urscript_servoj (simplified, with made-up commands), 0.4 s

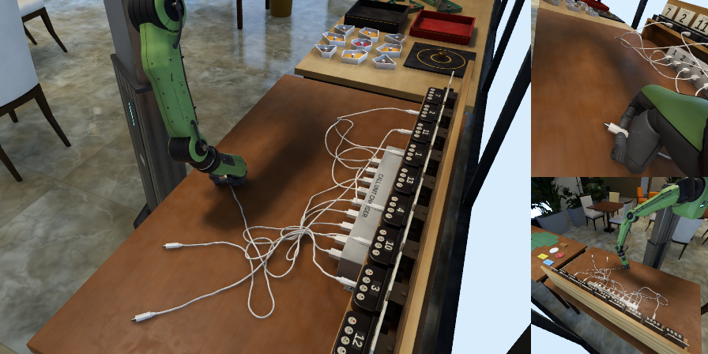R joints -58 36 55 43 52, -47 -442 796, 3 23 -97, 99 -17 -1, 0, tips 17 36 105, 19 56 107, 6 44 70, -10 40 63. Torso joints 872. Base. Camera -400 -1205 1536, 40 65 -65, 86 -52 1
servoj([-1.0085, 0.6353, 0.9539, 0.7527, 0.9117])
rq_move(255)
set_thumb([0.017, 0.036, 0.105])
set_index([0.019, 0.056, 0.107])
set_middle([0.006, 0.044, 0.070])
set_ring([-0.010, 0.040, 0.063])
set_torso([0.872])
set_base([0.000, 0.000, 0.0000])

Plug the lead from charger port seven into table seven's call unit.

servoj([-1.0079, 0.6356, 0.9525, 0.7544, 0.9122])
set_thumb([0.020, 0.053, 0.096])
set_index([0.022, 0.040, 0.096])
set_middle([0.006, 0.044, 0.066])
set_ring([-0.010, 0.040, 0.058])
